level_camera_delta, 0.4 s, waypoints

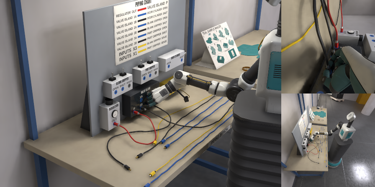R 40 912 1918, -65 65 40, -53 0 -85, 2, tips 21 35 107, 19 58 108, 6 45 63, -10 43 56, -22 42 51. Base. Camera 963, 0 40 92, 100 1 0

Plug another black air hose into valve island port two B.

R500500500500500500502t500497500i500502500m500500500r500500500l500500500 B500500500
